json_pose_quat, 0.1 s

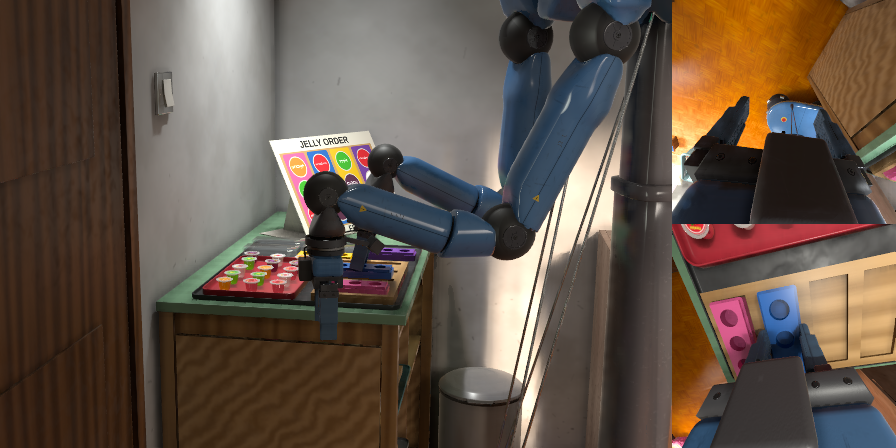R 438 -177 67, 23 -7 -97, -27 -96 0, 43. L 546 225 57, 0 0 -100, 0 -100 0, 94. Base. Camera 680 1712 524, -10 -98 -19, -99 10 1
{"right": {"position": [0.438, -0.177, 0.067], "rotation": [0.018, 0.983, -0.137, 0.120], "gripper": 0.043}, "left": {"position": [0.546, 0.225, 0.057], "rotation": [0.000, -1.000, 0.000, 0.000], "gripper": 0.094}, "base": [0.000, 0.000, 0.000]}

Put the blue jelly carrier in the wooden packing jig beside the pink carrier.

{"right": {"position": [0.439, -0.175, 0.066], "gripper": 0.033}, "left": {"position": [0.545, 0.224, 0.057]}}
